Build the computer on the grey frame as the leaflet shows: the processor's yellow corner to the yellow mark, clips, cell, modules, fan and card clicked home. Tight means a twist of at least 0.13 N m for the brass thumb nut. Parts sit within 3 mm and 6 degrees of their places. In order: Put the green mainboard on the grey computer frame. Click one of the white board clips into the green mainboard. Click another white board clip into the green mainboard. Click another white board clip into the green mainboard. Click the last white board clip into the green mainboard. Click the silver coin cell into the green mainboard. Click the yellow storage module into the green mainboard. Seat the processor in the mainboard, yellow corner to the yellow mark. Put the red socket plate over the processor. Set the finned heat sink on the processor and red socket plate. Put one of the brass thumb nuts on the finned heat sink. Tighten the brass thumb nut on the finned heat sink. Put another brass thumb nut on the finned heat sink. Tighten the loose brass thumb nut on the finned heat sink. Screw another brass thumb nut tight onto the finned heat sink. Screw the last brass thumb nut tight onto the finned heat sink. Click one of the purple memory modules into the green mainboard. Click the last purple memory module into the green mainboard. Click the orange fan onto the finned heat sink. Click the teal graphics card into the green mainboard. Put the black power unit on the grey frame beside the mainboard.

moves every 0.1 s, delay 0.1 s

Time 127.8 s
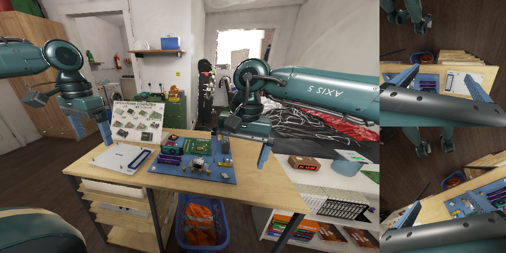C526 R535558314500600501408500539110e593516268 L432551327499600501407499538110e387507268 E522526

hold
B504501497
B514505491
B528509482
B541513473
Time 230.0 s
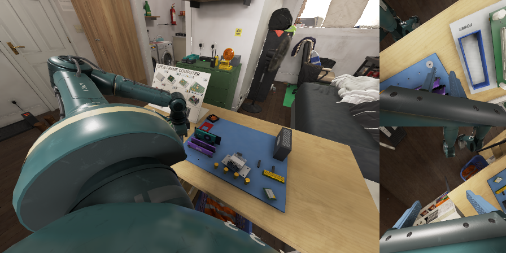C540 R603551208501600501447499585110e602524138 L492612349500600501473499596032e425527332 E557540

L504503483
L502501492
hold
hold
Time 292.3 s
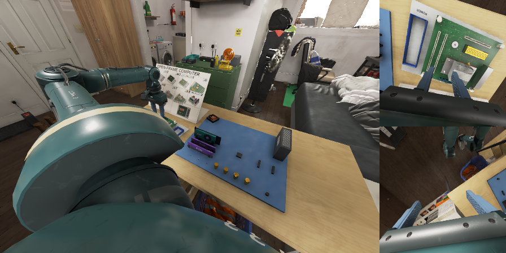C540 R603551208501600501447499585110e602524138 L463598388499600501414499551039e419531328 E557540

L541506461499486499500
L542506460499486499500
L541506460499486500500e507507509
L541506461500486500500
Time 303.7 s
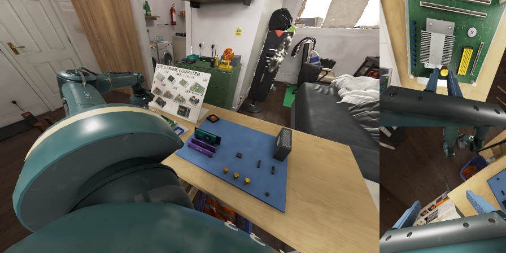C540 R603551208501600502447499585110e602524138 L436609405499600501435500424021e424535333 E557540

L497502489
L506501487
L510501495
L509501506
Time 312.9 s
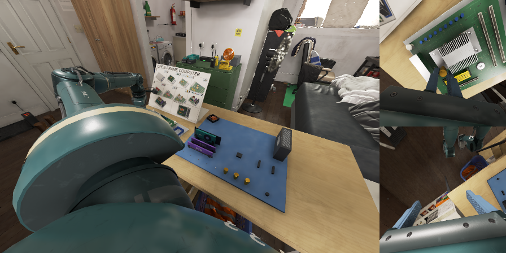C540 R603551208501600502447499585110e602524138 L436609403499600501513501401021e423534332 E557540

hold
hold
hold
L500500499500501500500
L500500500500507500500
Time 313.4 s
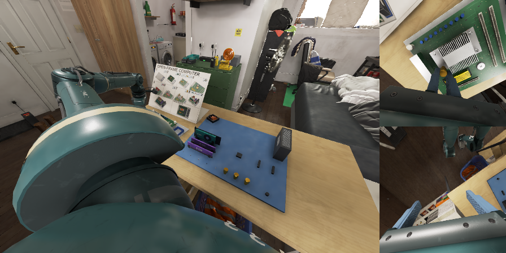C540 R603551208501600502447499585110e602524138 L436609403499600501513501401017e423534332 E557540

L500500500500514500500
L500500500500518500500
L500500500500518500500
L500500500500518500500
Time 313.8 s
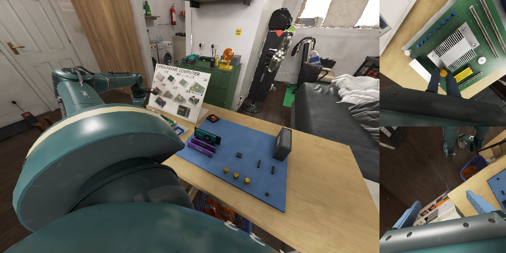C540 R603551208501600501447499585110e602524138 L436609404499600501494501400017e423534332 E557540

L500500500500517500500
L500500500500512501500
hold
L500500500500503500500
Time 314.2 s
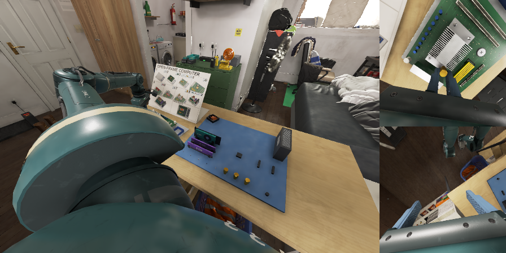C540 R603551208501600501447499585110e602524138 L436609404499600501475501403017e423534332 E557540

L500500500500503500500
L500500500500503500500
hold
L500500500500502500500
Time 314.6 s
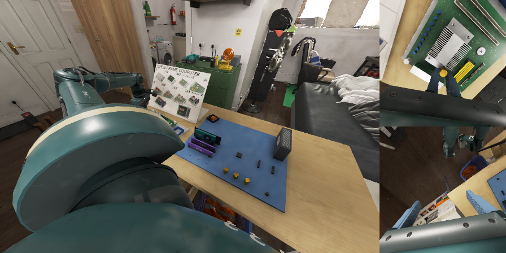C540 R603551208501600502447499585110e602524138 L436609404499600501473500404017e423534332 E557540

hold
hold
L501500500500509500500
L501500500500516500500
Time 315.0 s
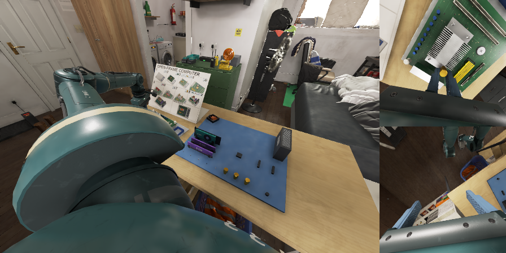C540 R603551208501600502447499585110e602524138 L436609404499600501471500404017e423534332 E557540

L501500501500519500500
L500500501501520500500
L500500501501520500500
L500500501500520500500
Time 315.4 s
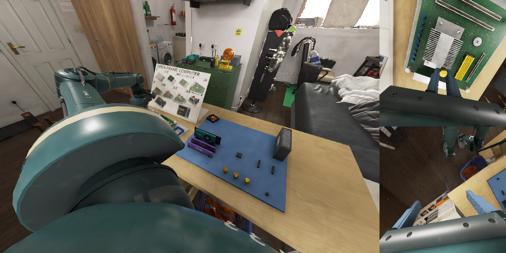C540 R603551208501600502447499585110e602524138 L436609404499600501443500418017e424534333 E557540

L501500501500519500500
L501500501501520500500
L501500501501520500500
L501500501500518500500
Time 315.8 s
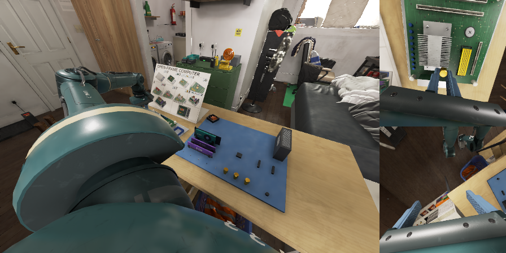C540 R603551208501600502447499585110e602524138 L437609405499600501424500435017e424534333 E557540

L501500500500512500500
hold
L500500500500503500500
hold
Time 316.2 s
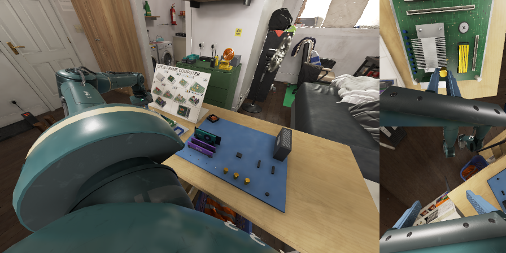C540 R603551208501600502447499585110e602524138 L437609405499600501416500445017e424534333 E557540

L500500500500502500500
hold
L501500500500502500500
hold
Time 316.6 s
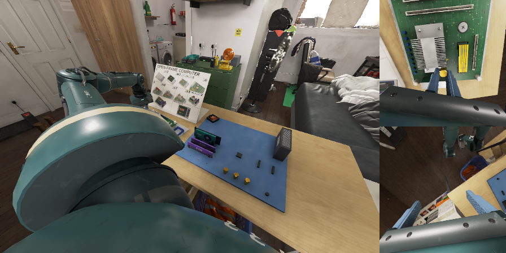C540 R603551208501600502447499585110e602524138 L437609405499600500415499447017e424534333 E557540

hold
hold
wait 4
L501500500500500500510
L501500500500500500506
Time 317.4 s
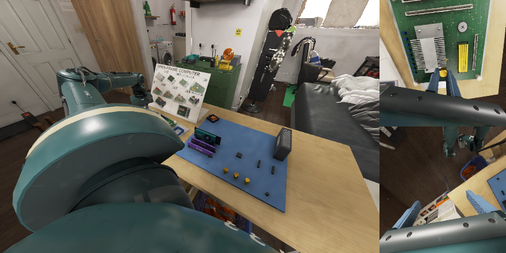C540 R603551208501600502447499585110e602524138 L437609405499600500415499448018e424534333 E557540

hold
hold
L499500500
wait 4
L499500500
hold
L499500500
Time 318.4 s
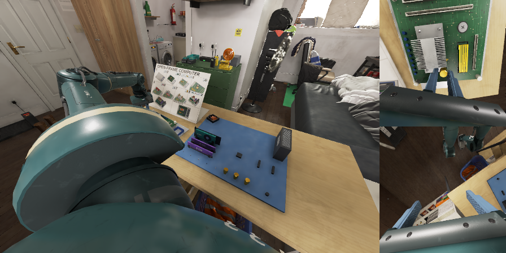C540 R603551208501600502447499585110e602524138 L437609405499600500415499448023e424534333 E557540

hold
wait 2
L500495500
L501488499
L505476495
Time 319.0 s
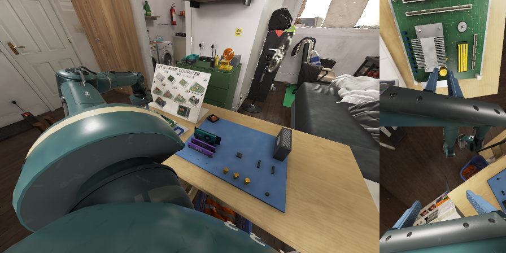C540 R603551208501600502447499585110e602524138 L437607405499600500415499448023e424534333 E557540

L512468489500500500506
L525477478
L537492468e486495484
L543500463e488498486
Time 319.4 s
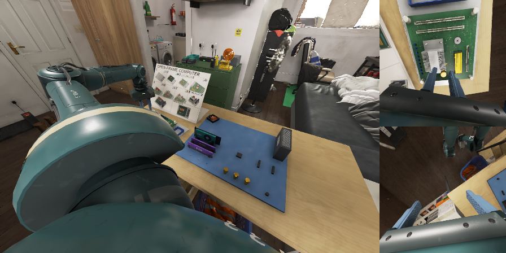C540 R603551208501600501447499585110e602524138 L447598396499600501415500448029e418531327 E557540

L543502463
L543503463
L544504462499501499500
L543505462
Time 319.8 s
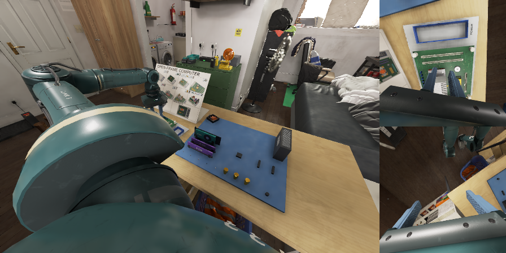C540 R603551208501600501447499585110e602524138 L465599380499600501414500448029e416530324 E557540

L543506462
L543506463e507506509
L542505463
L543504463
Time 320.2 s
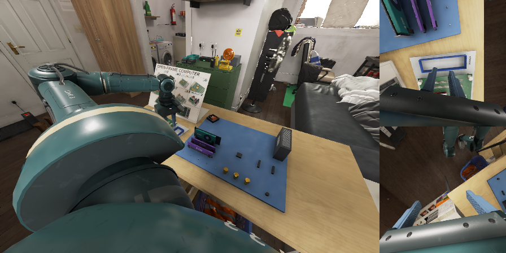C540 R603551208501600501447499585110e602524138 L482601366500600501414501449029e418530326 E557540

L543504463
L543505463
L542505463
L542505464
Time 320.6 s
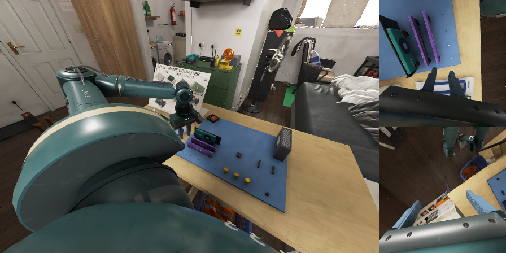C540 R603551208501600502447499585110e602524138 L500603349500600501414501449029e426534334 E557540

L542505464
L543504463500500500500
L542504464
L543505464e555516520
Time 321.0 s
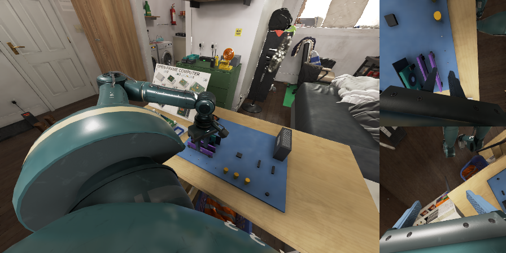C540 R603551208501600501447499585110e602524138 L519604333501600501414501448029e442541345 E557540

L542505464500501500500
L538503468
L531503473
L523502480
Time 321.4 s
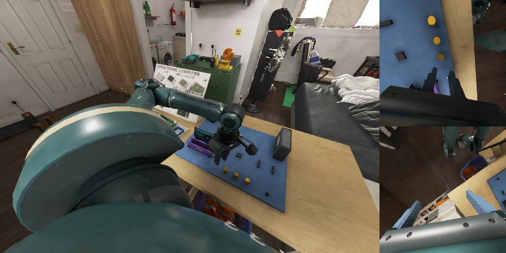C540 R603551208501600501447499585110e602524138 L536606319501600501414501449029e466548352 E557540

L513502488
L506501495
hold
L500500500
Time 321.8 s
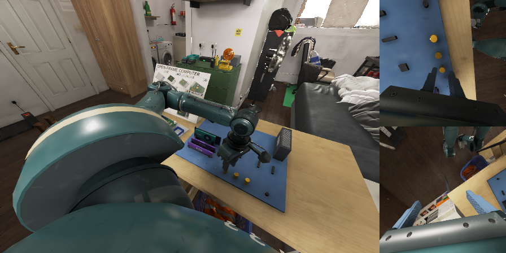C540 R603551208501600502447499585110e602524138 L541607314501600500414501449029e476551352 E557540

hold
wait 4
L500503500
L500513500
L500523500
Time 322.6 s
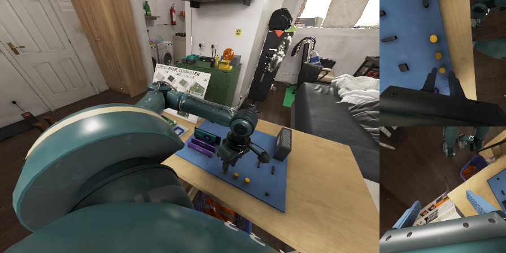C540 R603551208501600502447499585110e602524138 L541609314501600500414501449029e476552352 E557540

L500522500
L500516500
L500508500
hold
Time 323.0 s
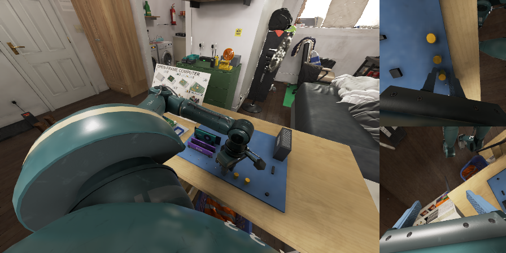C540 R603551208501600502447499585110e602524138 L541617314501600500414501449029e476554351 E557540

L500500500
L500500500500500500472
hold
hold
hold
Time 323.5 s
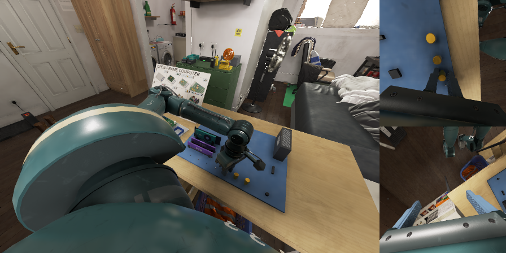C540 R603551208501600502447499585110e602524138 L541617314501600500414501449017e476554351 E557540

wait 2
L500499500
L500497500
L500489501
L497480503500498500500
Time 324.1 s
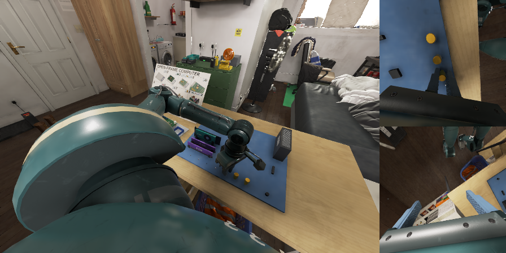C540 R603551208501600502447499585110e602524138 L541616314501600500414501449017e475554352 E557540

L485475515500493500500
L473474528500489500500
L466478536499486500500
L464484538500484501500
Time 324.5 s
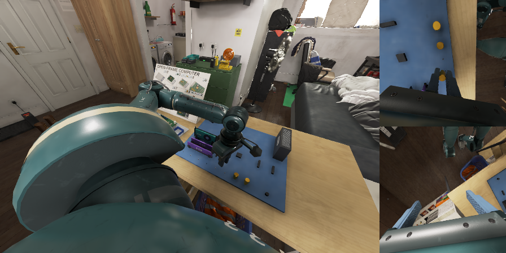C540 R603551208501600502447499585110e602524138 L533605322501600500420501439017e460547351 E557540

L463490540500484501500
L462494540500484500500
L461495541500483500500
L462496541500483500500
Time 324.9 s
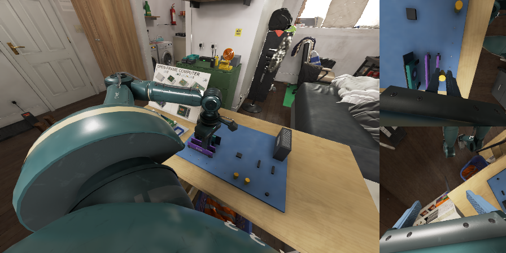C540 R603551208501600502447499585110e602524138 L519601338501600500435501424017e444541346 E557540

L462496541500483500500
L462496541501484501500e472491482
L461496542501484501500e478494483
L462497541500483500500e482494485
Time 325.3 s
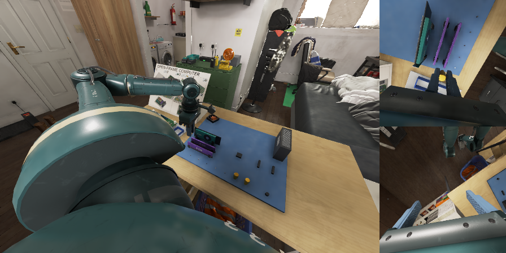C540 R603551208501600502447499585110e602524138 L500599358500600501459501409017e427535336 E557540

L462497540500483500500e488495489
L462497541501484500500e490498491
L461496542501484501500e494498494
L462496541500483501500
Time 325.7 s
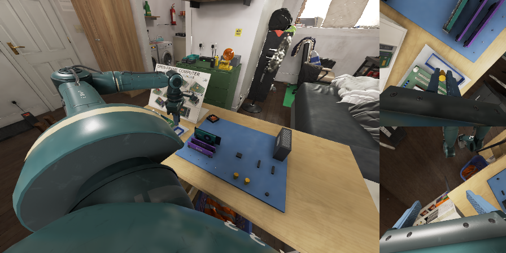C540 R603551208501600502447499585110e602524138 L485598374500600501480501402017e423534332 E557540

L462497541500483500500
L464500540501484500500
L471509532501488501500
L480518523500491501500
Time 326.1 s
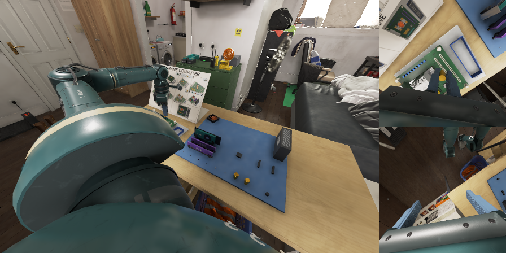C540 R603551208501600502447499585110e602524138 L469597392500600500505501400017e423533332 E557540

L490519512
L497515504501499500500
L500508500501500500500
hold
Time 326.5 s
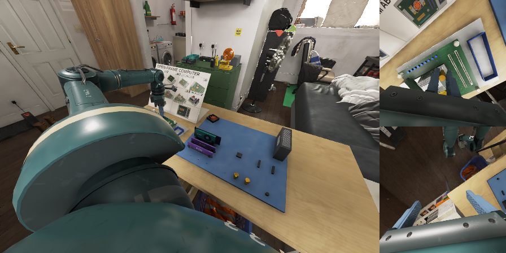C540 R603551208501600502447499585110e602524138 L463604398499600501513501401017e426534334 E557540

hold
hold
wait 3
L500505500
L500509500
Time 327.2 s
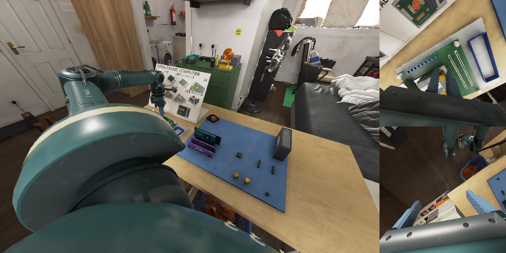C540 R603551208501600502447499585110e602524138 L463605398499600501513501401017e426534334 E557540

L500510500
L500508500500501501500
L500505499500508501500
L500502499500516500500
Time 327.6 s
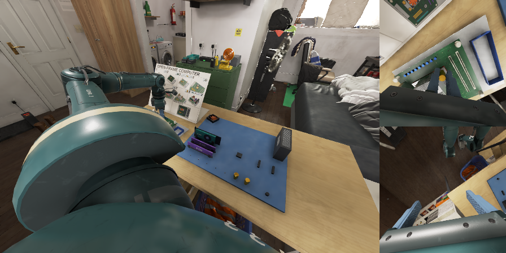C540 R603551208501600502447499585110e602524138 L463608398498600501508501400017e427534335 E557540

L500501499500519500500
L500501499500519500500
L500501499500520500500
L500501499500520500500
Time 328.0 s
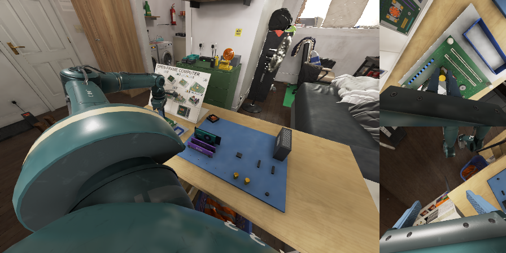C540 R603551208501600502447499585110e602524138 L463608397498600501484501401017e426534335 E557540

L500501499499520500500
L500501499499520500500
L500501499500520500500
L500501499500520500500
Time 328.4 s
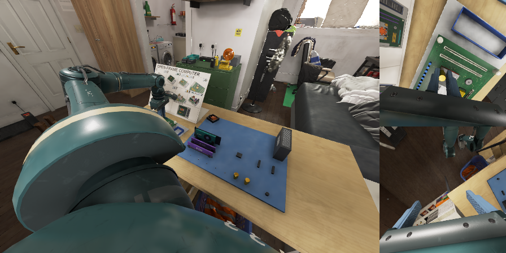C540 R603551208501600502447499585110e602524138 L463608397498600501455500411017e426534335 E557540

L500501499499519500500e499504500
L500501499499519500500
L500501499500520500500
L500501499500520500500
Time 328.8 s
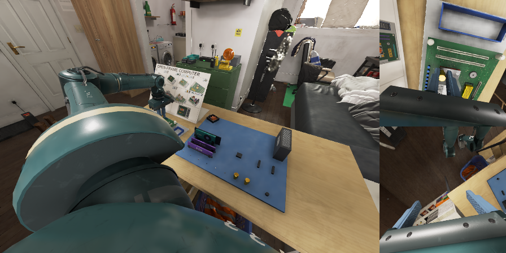C540 R603551208501600502447499585110e602524138 L463609397498600501432500427017e426535334 E557540

L500501499499520500500
L500501499499520500500
L500501499499520500500
L500501499499519500500
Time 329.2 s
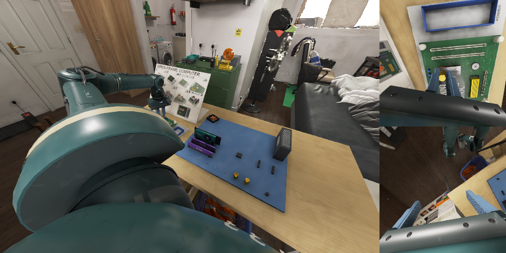C540 R603551208501600502447499585110e602524138 L463609396499600501411499454017e425534334 E557540

L499501499499519500500
L499501499499518500500
L500501500499511500500
L500501500499504500500
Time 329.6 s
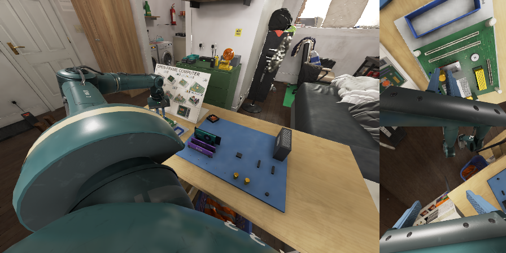C540 R603551208501600502447499585110e602524138 L462609396499600501403499476017e425534334 E557540

hold
hold
L500501500500500500510
L500500500500500500504
hold
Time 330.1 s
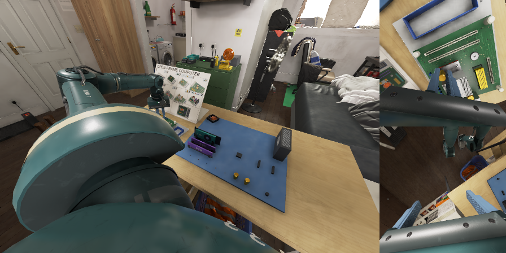C540 R603551208501600502447499585110e602524138 L462609396499600501403499477019e425534334 E557540

L500499500499497500500
L500500500500482500500
L500500500500466500500
L500500500500458500500
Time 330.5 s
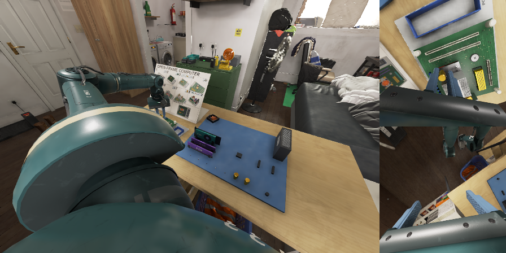C540 R603551208501600502447499585110e602524138 L462609396499600501406499466021e425534334 E557540

L501500500500460500500
L505502503500475501500
L509503506500491501500
L503502509
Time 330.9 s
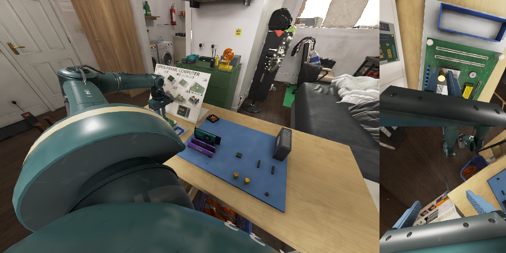C540 R603551208501600502447499585110e602524138 L463609397498600501435499424021e426534335 E557540

L494501512
L489501505
L490501494e488498490
L498501486
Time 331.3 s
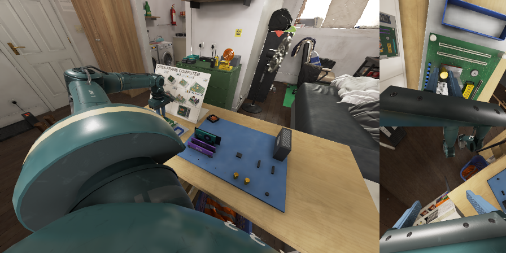C540 R603551208501600501447499585110e602524138 L461609398498600500436499423021e426534334 E557540

L507500486
L510500495
L509500506
L502499513
